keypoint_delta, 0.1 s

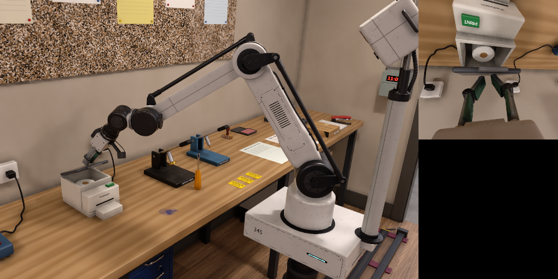R -446 566 1306, -58 78 21, -34 1 -94, 15. Base. Camera 751, 1 33 94, 100 -4 0

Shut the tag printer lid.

R511535492497498501497498501 B500500500
